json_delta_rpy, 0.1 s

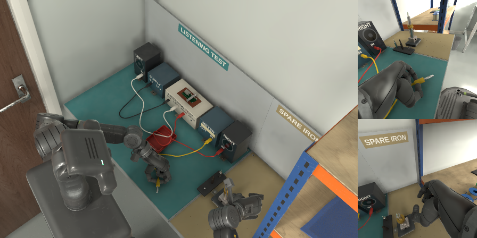R 497 -117 1004, 32 56 -77, 87 -50 0, 11, tips 17 29 106, 18 65 108, 6 44 75, -10 40 66, -22 39 59. L 313 146 816, -27 -38 -89, -82 57 0, 1, tips 19 -35 105, 19 -57 107, 7 -45 63, -10 -43 56, -22 -42 51. Base. Camera -63 -465 2311, 34 46 -82, 85 -53 5

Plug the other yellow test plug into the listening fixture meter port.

{"left": {"position": {"x": 4.9, "y": 4.0, "z": 12.8}, "rotation": {"roll": 0.3, "pitch": -0.3, "yaw": 4.6}, "grip": 0.00, "thumb": {"thumb_x": 0.0, "thumb_y": 3.0, "thumb_z": 2.1}, "index": {"index_x": -0.5, "index_y": -2.5, "index_z": 2.1}}}
